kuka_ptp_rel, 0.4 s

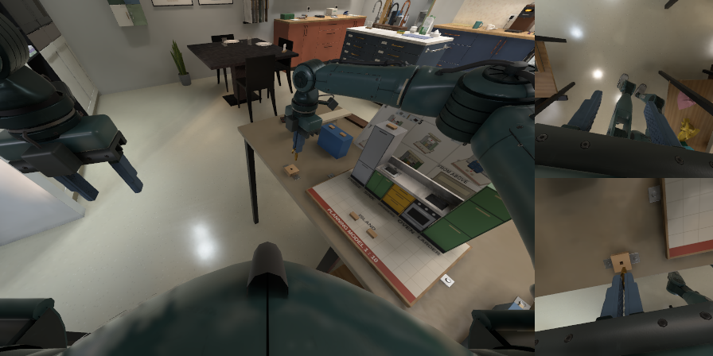R joints 99 17 -104 65 102 -83 107, 571 -96 116, 1 0 -100, -87 -49 -1, 5. L joints 110 72 -83 132 112 -104 -102, 307 268 228, 1 0 -100, 25 -97 0, 62. Torso joints 448. Base. Head 0 47. Camera 109 1 466, 68 0 -73, 0 -100 0

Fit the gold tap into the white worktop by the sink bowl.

R: PTP_REL {A1 8.83, A2 12.73, A3 0.15, A4 10.83, A5 3.49, A6 -5.81, A7 -2.09}
R: GRIP(0.0)
L: PTP_REL {A1 -0.07, A2 0.15, A3 -0.04, A4 -0.02, A5 -0.09, A6 0.04, A7 -0.19}
